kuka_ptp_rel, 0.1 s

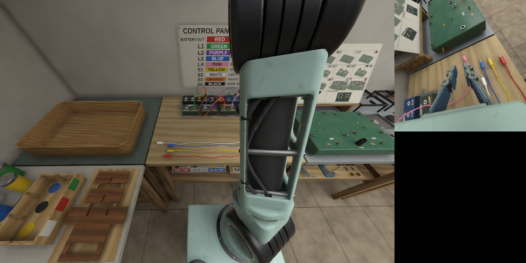R joints -32 20 -46 124 -49 36 -54, 442 -248 108, 12 -68 -72, -98 5 -21, 21. Torso joints 292. Base. Camera -3 134 565, 65 0 -76, -1 -100 0

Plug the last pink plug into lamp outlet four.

PTP_REL {A1 -1.18, A2 2.44, A3 -1.38, A4 1.82, A5 -4.60, A6 -2.20, A7 2.69}
